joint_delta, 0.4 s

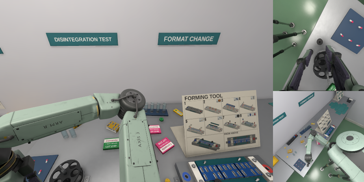R joints -10 103 -72 124 -68 97 4, 323 357 108, 0 0 -100, 72 69 0, 39. Torso joints 605. Base. Camera 245 15 540, 86 14 -49, 16 -99 0

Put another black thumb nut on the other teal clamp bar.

R501500501501500500500500 B496518498
